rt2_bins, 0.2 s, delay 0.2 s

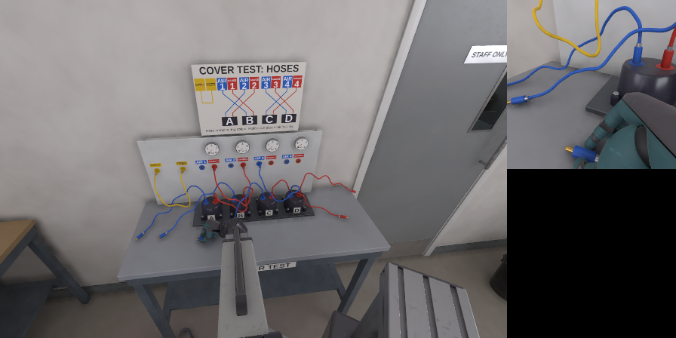R 479 -394 864, 48 40 -78, 67 -74 3, 1, tips 17 33 122, 16 62 122, 6 36 87, -9 31 78, -18 32 71. Base. Head -64 35. Camera -9 91 1696, 35 -74 -58, -90 -43 0

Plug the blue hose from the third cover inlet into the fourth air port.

0 128 128 128 128 128 128 255 129 130 127 128 128 128 128 128 128 128 128 128 128 128 128 128 128 128 128 128
